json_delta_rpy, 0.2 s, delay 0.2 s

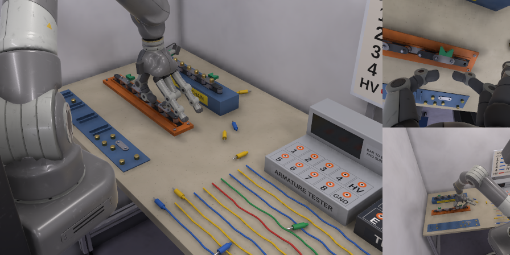R 576 189 863, -1 -4 -100, -6 -100 4, 27, tips 0 -27 158, 30 124 157, 0 23 160, -30 125 157. Camera -289 -621 1557, 65 52 -55, 61 -79 -3

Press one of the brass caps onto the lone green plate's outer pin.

{"arm": {"position": {"x": -54.3, "y": 4.0, "z": -2.6}, "rotation": {"roll": -0.3, "pitch": -0.3, "yaw": 14.7}, "grip": 0.13, "thumb": {"thumb_x": 0.0, "thumb_y": -0.2, "thumb_z": -1.2}, "index": {"index_x": 0.0, "index_y": -2.2, "index_z": 1.7}, "middle": {"middle_x": 0.0, "middle_y": -2.8, "middle_z": -1.5}, "ring": {"ring_x": 0.0, "ring_y": -1.0, "ring_z": 0.9}}}
